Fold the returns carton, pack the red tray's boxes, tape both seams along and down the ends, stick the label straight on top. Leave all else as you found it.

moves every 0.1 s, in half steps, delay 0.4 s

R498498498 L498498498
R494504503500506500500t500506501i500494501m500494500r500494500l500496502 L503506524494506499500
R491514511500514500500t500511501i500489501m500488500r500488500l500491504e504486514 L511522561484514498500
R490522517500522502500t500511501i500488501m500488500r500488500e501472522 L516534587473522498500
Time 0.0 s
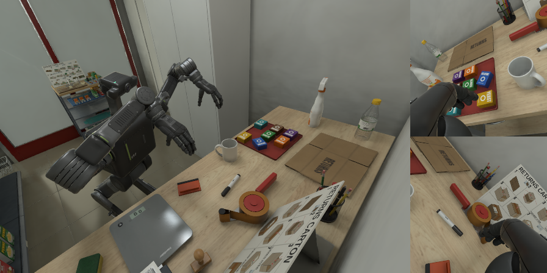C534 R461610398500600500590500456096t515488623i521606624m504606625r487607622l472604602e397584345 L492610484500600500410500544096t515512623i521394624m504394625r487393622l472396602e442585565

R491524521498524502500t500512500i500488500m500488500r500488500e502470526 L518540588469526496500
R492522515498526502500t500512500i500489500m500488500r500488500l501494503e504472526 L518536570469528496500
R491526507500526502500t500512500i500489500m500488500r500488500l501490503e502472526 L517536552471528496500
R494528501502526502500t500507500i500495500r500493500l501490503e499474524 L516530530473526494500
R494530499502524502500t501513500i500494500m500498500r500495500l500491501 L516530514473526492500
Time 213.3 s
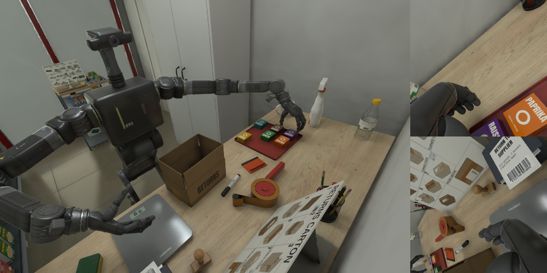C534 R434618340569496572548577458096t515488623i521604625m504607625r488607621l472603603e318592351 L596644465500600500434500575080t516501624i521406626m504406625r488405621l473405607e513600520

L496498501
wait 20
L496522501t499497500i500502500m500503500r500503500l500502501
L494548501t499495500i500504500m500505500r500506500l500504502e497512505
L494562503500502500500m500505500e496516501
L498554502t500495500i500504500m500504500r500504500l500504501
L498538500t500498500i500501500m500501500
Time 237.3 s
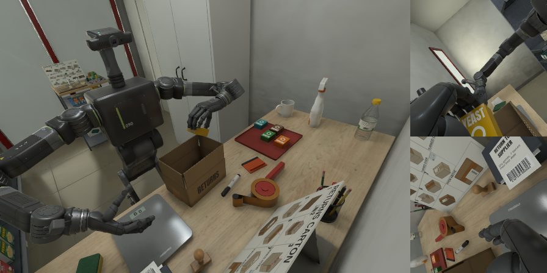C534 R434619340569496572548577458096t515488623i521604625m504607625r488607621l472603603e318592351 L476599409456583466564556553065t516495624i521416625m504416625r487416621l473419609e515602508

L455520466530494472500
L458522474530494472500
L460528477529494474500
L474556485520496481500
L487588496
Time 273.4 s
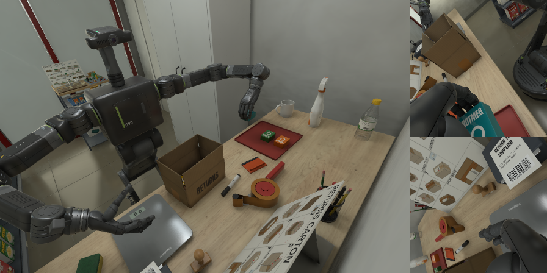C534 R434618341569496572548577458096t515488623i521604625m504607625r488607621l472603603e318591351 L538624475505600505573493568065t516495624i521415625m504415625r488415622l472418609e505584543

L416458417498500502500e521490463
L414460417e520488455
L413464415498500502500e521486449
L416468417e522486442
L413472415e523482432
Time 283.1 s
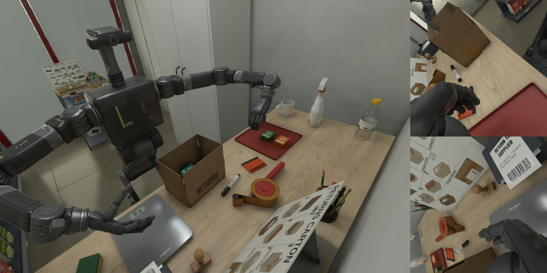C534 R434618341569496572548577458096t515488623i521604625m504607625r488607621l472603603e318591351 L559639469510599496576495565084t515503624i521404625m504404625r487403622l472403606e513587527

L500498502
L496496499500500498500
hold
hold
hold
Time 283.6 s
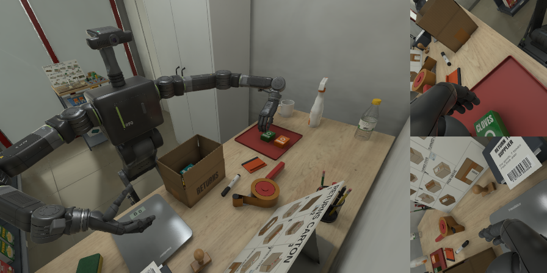C534 R434618341569496572548577458096t515488623i521604625m504607625r488607621l472603603e318591351 L567645475511599497576493565084t515503624i521404625m504404625r487403622l472403606e514590521

hold
hold
L498496498
L497496496
hold
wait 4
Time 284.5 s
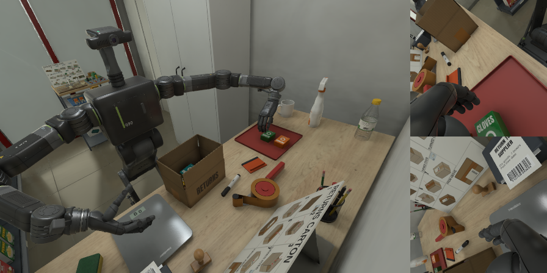C534 R434618341569496572548577458096t515488623i521604625m504607625r488607621l472603603e318591351 L567645474512599497576493565084t515503624i521404625m504404625r487403622l472403606e514590522

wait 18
L498524502
L499548504500498500500
L498562502e501516492
L500554502
L500540500
L498526502
L498510500
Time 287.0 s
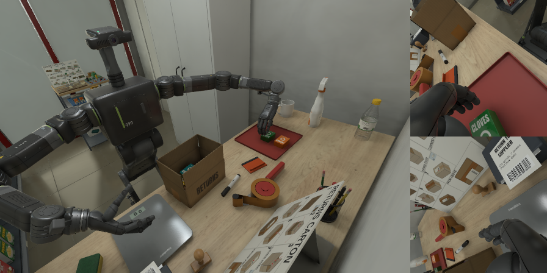C534 R434618341569496572548577458096t515488623i521604625m504607625r488607621l472603603e318591351 L567652475512599497575493566084t515503624i521404625m504404625r487403622l472403606e514592521

hold
L498498498
hold
hold
hold
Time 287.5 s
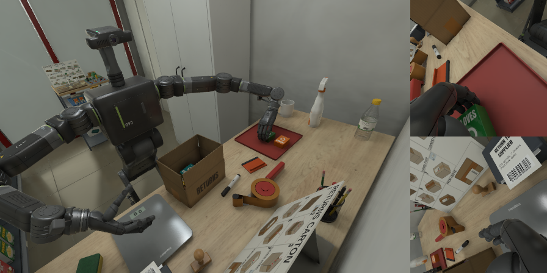C534 R434618341569496572548577458096t515488623i521604625m504607625r488607621l472603603e318591351 L567659475512599497575493566084t515503624i521404625m504404625r487403622l472403606e514594519

Lt500497500i500503500m500503500r500503500
Lt500495500i500505500m500505500r500505500l500502501
Lt500495500m500505500r500505500
Lt500495500i500505500m500505500r500505500l500502501
Lt500495500i500505500m500505500r500505500l500504502
Lt500495500i500505500m500505500r500505500
Lt500495500i500505500m500505500r500505500l501504502
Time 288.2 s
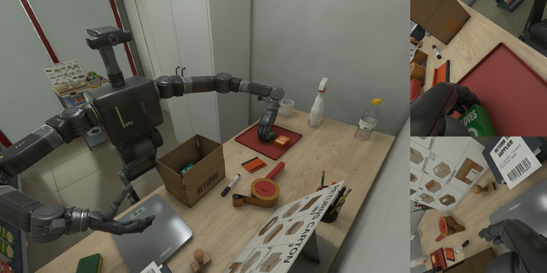C534 R434618341569496572548577458096t515488623i521604625m504607625r488607621l472603603e318591351 L567659474512599497575493566077t515500624i521408625m504408625r487407622l472403606e514594519

Lt500497500i500501500m500501500r500505500l501505501
Lt500490500i500504500m500501500r500501500l500507501
Lt500483500i500507500m500503500r500501500l500505500
L498494500t500481499i500508500r500502500l499501499
L498478500t500481499i500510500m500506499l499496499
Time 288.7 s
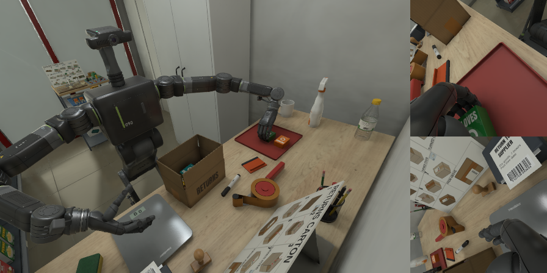C534 R434618341569496572548577458096t515488623i521604625m504607625r488607621l472603603e318591351 L567659474512599497575493566067t515496624i520413625m504413625r487414622l472409609e514594519

L498458500l499492498
L498432502t499482499i500511500
L492418499
L467416480500498502500i500510500
L440426458
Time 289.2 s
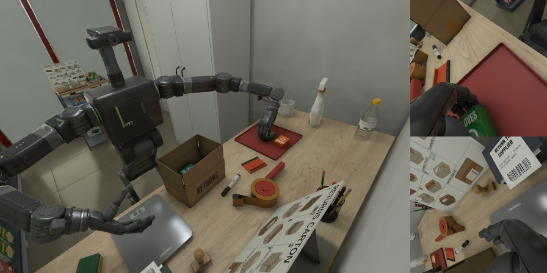C534 R434618341569496572548577458096t515488623i521604625m504607625r488607621l472603603e318591351 L567657474512599497575493566065t516493625i520413625m504413625r487413622l473417611e514593520

L422434446503498504500
L417436443e492476529
L415440441501498504500
L415442441501498504500
L415442441
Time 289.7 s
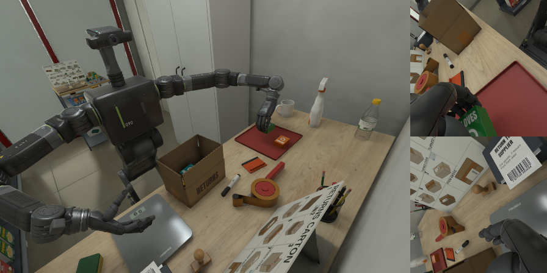C534 R434618341569496572548577458096t515488623i521604625m504607625r488607621l472603603e318591351 L560640470511599497575493566065t516493625i520414625m503413625r487413622l472410609e512588527

L417442439
L415446437500500502500
L415448437
L413450437500498502500
L413452437e511484474
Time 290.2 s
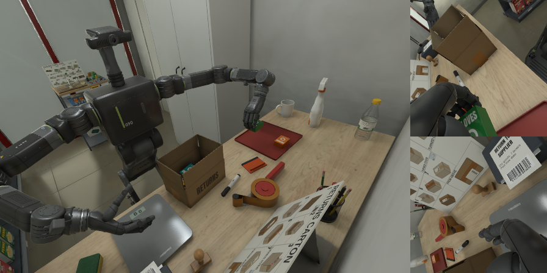C534 R434618341569496572548577458096t515488623i521604625m504607625r488607621l472603603e318591351 L540626456509600499574494567065t516493625i520414625m503413625r487413622l472410609e511584530

L412454435e511482466
L412458435e511482460
L410464434498498500500e512484454
L410468432e513484446
L410472432e512482438
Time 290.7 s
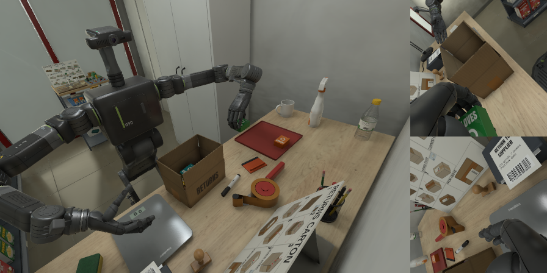C534 R434618340569496572548577458096t515488623i521604625m504607625r488607621l472603603e318591351 L520615441509600500573494568065t516493625i520414625m503413625r487413622l472410609e513581525

L410474432500498498500e509476436
L410482432
L408486432498498498500t498482499m501506500r501503500
L407494430498498498500
L407502430495496497500
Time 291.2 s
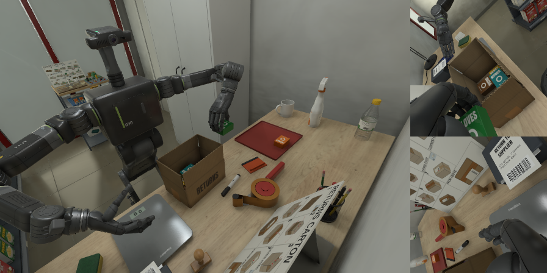C534 R434618340569496572548577458096t515488623i521604625m504607625r488607621l472603603e318591351 L499607424509600499573494569065t516493625i520414625m503413625r487413622l472410609e516576511

L409510430
L414520435495498497500e488484417
L443548455498498498500
L479578481t501482499r500503500
L507602493
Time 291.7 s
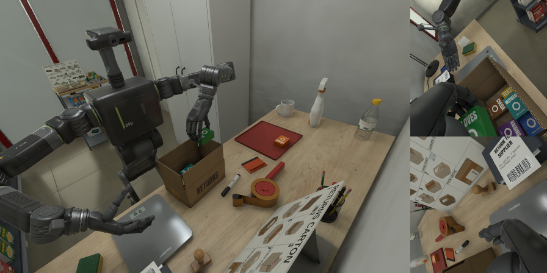C534 R434618340569496572548577458096t515488623i521604625m504607625r488607621l472603603e318591351 L477606407511599499571493570065t514493625i521414626m504413626r488413622l472410609e516573492

L519604491
L520602487e501544494
L516604488
L509602493
L504600499
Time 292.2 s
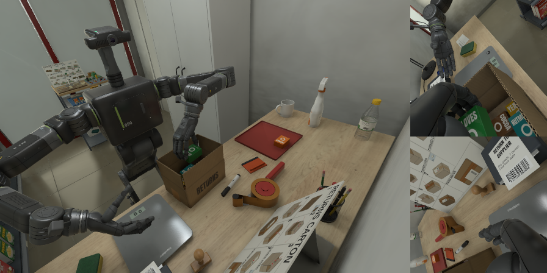C534 R434619340569496572548577458096t515488623i521604625m504607625r488607621l472603603e318591351 L469621398512599498570493571065t515493625i521414626m504413626r488413622l472410609e516579484

L499576504
L499548504
L500518502
hold
hold
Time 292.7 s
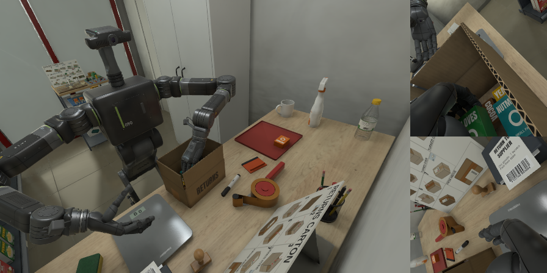C534 R434619340569496572548577458096t515488623i521604625m504607625r488607621l472603603e318591351 L471646396512599498570493571065t515493625i521414626m504413626r488413622l472410609e515590483

Lt502482499
hold
hold
L501498504
L501498506
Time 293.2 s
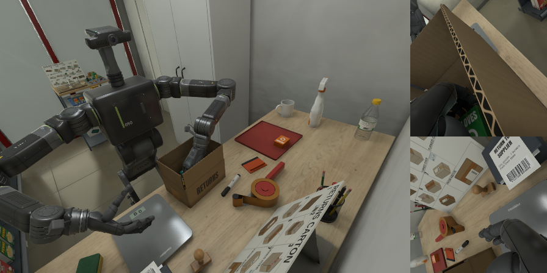C534 R434618340569496572548577458096t515488623i521604625m504607625r488607621l472603603e318591351 L471650396512599498570493571065t515493625i521414626m504413626r488413622l472410609e515592483

hold
hold
hold
Lt499481499m500505499
hold
hold
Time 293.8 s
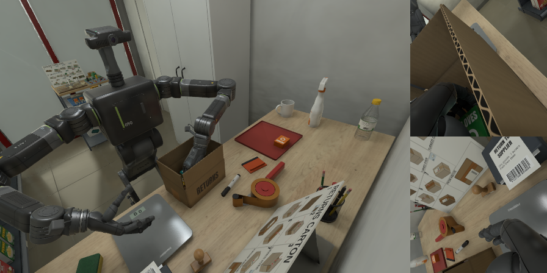C534 R434618340569496572548577458096t515488623i521604625m504607625r488607621l472603603e318591351 L472650396512599498570493571065t516494625i521414626m504414626r488414622l472410609e515591483

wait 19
Lt499491500i500505500m500503500r500501500
Lt499500500i500501500m500501500r500501500
Lt500501500i500499500m500499500r500499500l500499500
Lt500501500i500498500m500498500r500498500l500498499
Lt500501500i500497500m500497500r500497500l500497499
Lt500502500i500497500m500497500r500497500l500496499
Lt500504500i500495500m500495500r500494500l499494498
Ll500496499
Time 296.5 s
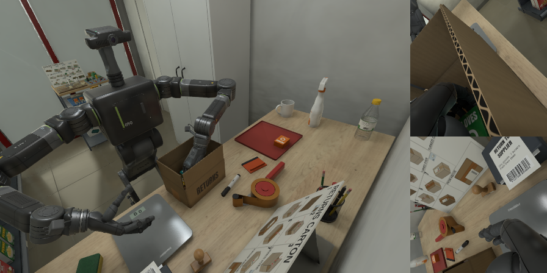C534 R434618340569496572548577458096t515488623i521604625m504607625r488607621l472603603e318591351 L471650396512599498570493571068t516496625i521413626m504413626r488413622l472410609e515591483

hold
hold
L501490504
L501476504
L500452502
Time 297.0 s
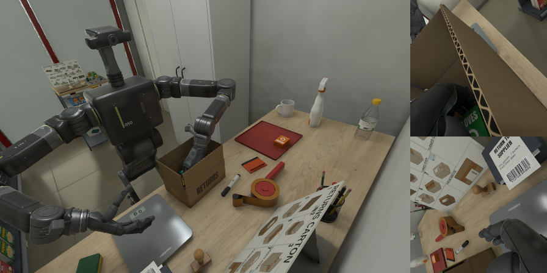C534 R434618340569496572548577458096t515488623i521604625m504607625r488607621l472603603e318591351 L471650396512599498570493571078t516500625i521407626m504407626r488406622l472405607e515591483

L500428502e502462500
L497408505e502452502
L491398511e501446504
Re500502500 L486394518
L485392520
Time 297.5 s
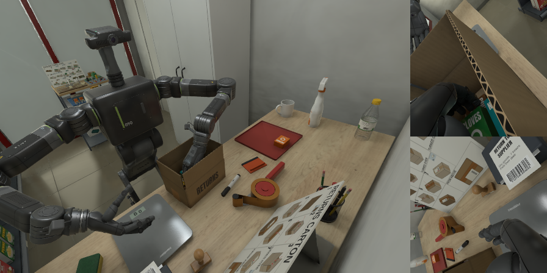C534 R434618340569496572548577458096t515488623i521604625m504607625r488607621l472603603e318591351 L472645396512599498570493571079t516500625i521407626m504407626r488406622l472405607e516588484

L484394518
L489392512e494446499
L515410518500494502500
L557442534501480504500
L592472552501468508500
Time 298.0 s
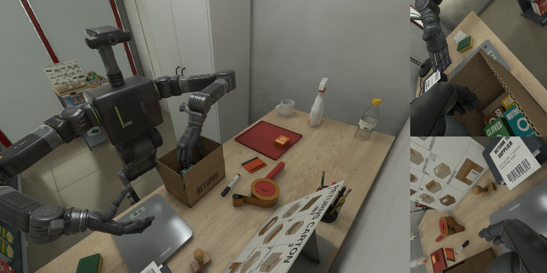C534 R434619340569496572548577458096t515488623i521604625m504607625r488607621l472603603e318591351 L469621399512599498570493571079t516500625i521407626m504407626r488406622l472405607e516576485

L607488560499462508500
L607496560501462506500
L605500556501462504500e497512583
L606506552501462504500e493510582
L606510552499460504500e490512574
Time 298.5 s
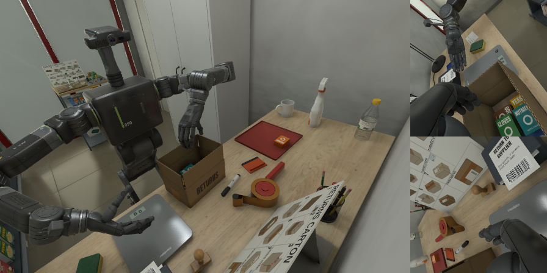C534 R434618340569496572548577458096t515488623i521604625m504607625r488607621l472603603e318591351 L482605407509600499557496582079t516500625i521407626m504406626r488406622l472405607e517573498

L604518552500460502500e489516566
L604520552500460500500e487514564
L604526550500460500500
L604532550498460500500
L604536548498460500500
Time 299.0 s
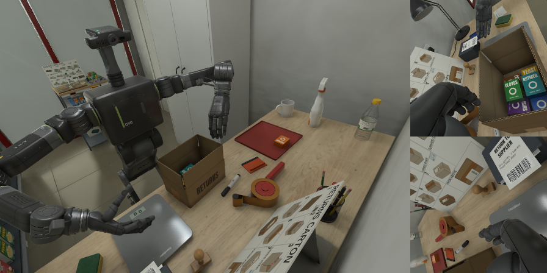C534 R434619340569496572548577458096t515488623i521604625m504607625r488607621l472603603e318591351 L505607419505600501531498595079t516500625i521407626m504406626r488406622l472405607e515576517

L599538547498462500500
L599542547498462500500
L597544547498462498500
L597548545498462498500
L595548545498462498500
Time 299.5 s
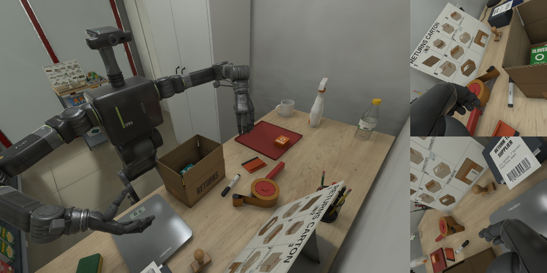C534 R434618340569496572548577458096t515488623i521604625m504607625r488607621l472603603e318591351 L529615430503600502499499600079t516500625i521407626m504406626r488406622l472405607e512580528

L595550543498464500500e499506506
L593552546498464500500e500502502
L593554544498464500500
L591556544498464500500
L591558544500466502500
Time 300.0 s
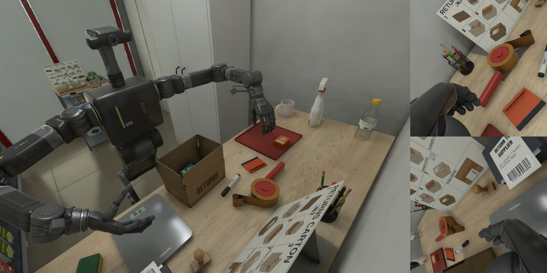C534 R434618341569496572548577458096t515488623i521604625m504607625r488607621l472603603e318591351 L553626441503600501468500595079t516500625i521407626m504406626r488406622l472405607e510583533

L591556544500466502500
L571546534500472502500
L539524519
hold
hold
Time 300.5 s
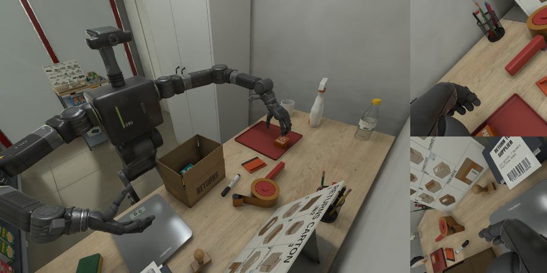C534 R434618341569496572548577458096t515488623i521604625m504607625r488607621l472603603e318591351 L578641452500600501440500580079t516500625i521407626m504406626r488406622l472405607e512586529

hold
L498496500
hold
hold
hold
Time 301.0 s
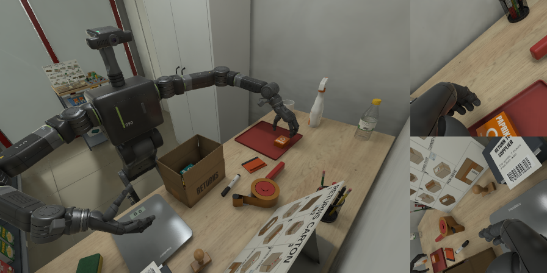C534 R434618341569496572548577458096t515488623i521604625m504607625r488607621l472603603e318591351 L583645455500600500435500576079t516500625i521407626m504406626r488406622l472405607e513587527

hold
hold
hold
L498498500
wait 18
L498524500t499497500i500503500m500503500r500503500l500505502
L498548502t499496500i500504500m500505500r500504500
L498564502t500495500i500504500r500504500
L500552500t500496500i500504500m500504500r500504500l500502501
L498540500t500496500i500502500m500501500
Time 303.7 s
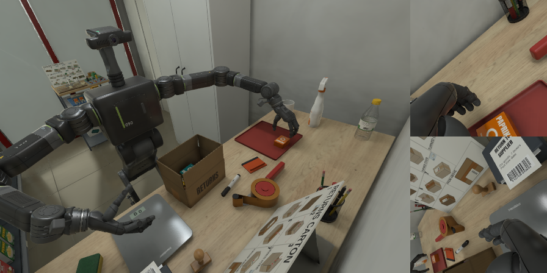C534 R434618341569496572548577458096t515488623i521604625m504607625r488607621l472603603e318591351 L583645455500600500435500576078t515500625i521407626m504407626r488406622l472406607e513587527

L498524500t500499500m500501500
L498512502t500496500i500502500m500502500
L498502500t500500499i500501500m500501500
Lt500501500
Lt500502500i500499500m500499500
